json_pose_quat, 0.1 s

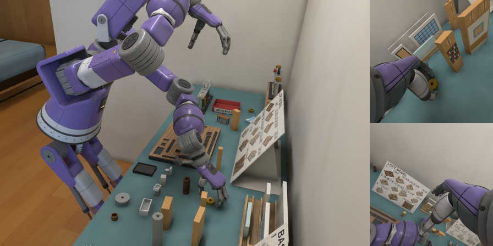R 462 -26 1304, 0 0 -100, 100 0 0, 96, tips 15 -12 123, 21 106 124, 4 106 125, -13 107 122. L 551 -196 818, 0 0 -100, -97 25 0, 42, tips 15 -18 125, 24 -75 125, 6 -75 126, -10 -40 66. Base. Camera 642 -1011 1552, -21 86 -47, 96 27 6
{"right": {"position": [0.462, -0.026, 1.304], "rotation": [0.000, -0.707, -0.707, 0.000], "gripper": 0.096, "thumb": [0.015, -0.012, 0.123], "index": [0.021, 0.106, 0.124], "middle": [0.004, 0.106, 0.125], "ring": [-0.013, 0.107, 0.122]}, "left": {"position": [0.551, -0.196, 0.818], "rotation": [0.000, 0.610, -0.792, 0.001], "gripper": 0.042, "thumb": [0.015, -0.018, 0.125], "index": [0.024, -0.075, 0.125], "middle": [0.006, -0.075, 0.126], "ring": [-0.010, -0.040, 0.066]}, "base": [0.000, 0.000, 0.000]}

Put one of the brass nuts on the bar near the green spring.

{"left": {"rotation": [0.000, 0.604, -0.797, 0.001], "gripper": 0.035, "thumb": [0.015, -0.025, 0.125], "index": [0.024, -0.070, 0.125], "middle": [0.006, -0.069, 0.126]}}
